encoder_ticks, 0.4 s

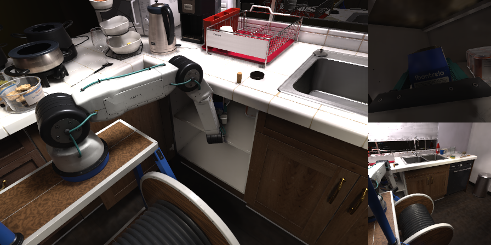R joints 105 84 80 -47 -90 12, 198 -785 665, 53 -83 18, -85 -53 0, 78. Camera -404 108 1410, 55 -56 -63, -75 -66 -7
3245,3000,2963,1519,1029,2179,78

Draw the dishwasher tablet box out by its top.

3245,3000,2962,1518,1029,2180,72
